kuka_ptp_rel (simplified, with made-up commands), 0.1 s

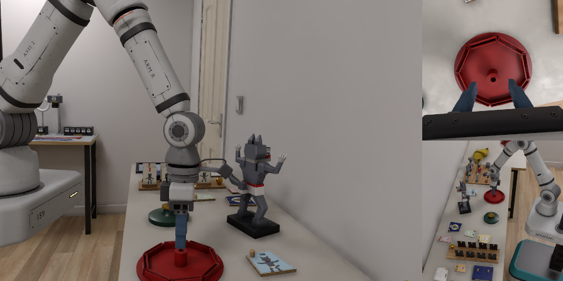R joints 13 32 118 0 30 -17, 510 -101 69, 0 0 -100, 8 -100 0, 55. Torso joints 505. Camera 579 -691 351, -3 99 -13, 100 3 5

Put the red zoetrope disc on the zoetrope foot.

PTP_REL {A1 -0.02, A2 1.52, A3 0.13, A4 -0.03, A5 -1.70, A6 0.05}
GRIP(42.3)
